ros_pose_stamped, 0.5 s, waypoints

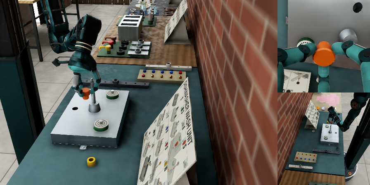R 224 -302 986, -1 3 -100, 50 87 2, 29, tips 0 -22 152, 20 11 152, -21 12 152. Base. Camera 335 -1260 1504, 9 87 -49, 99 -10 0
pose: {position: {x: 0.2243, y: -0.3019, z: 0.9857}, orientation: {x: -0.258, y: -0.966, z: -0.011, w: 0.009}}
gripper: {position: 0.0292}
thumb: {thumb_x: 0.0000, thumb_y: -0.0221, thumb_z: 0.1521}
index: {index_x: 0.0198, index_y: 0.0114, index_z: 0.1521}
middle: {middle_x: -0.0206, middle_y: 0.0119, middle_z: 0.1522}
base: {forward: 0.0000, left: 0.0000, turn_left: 0.000}

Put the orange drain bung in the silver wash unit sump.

pose: {position: {x: 0.1643, y: -0.2273, z: 0.9195}, orientation: {x: -0.458, y: -0.889, z: -0.024, w: -0.004}}
gripper: {position: 0.0142}
thumb: {thumb_x: 0.0000, thumb_y: -0.0012, thumb_z: 0.1422}
index: {index_x: -0.0072, index_y: -0.0026, index_z: 0.1361}
middle: {middle_x: 0.0064, middle_y: -0.0041, middle_z: 0.1352}
base: {forward: -0.0001, left: 0.0000, turn_left: 0.000}
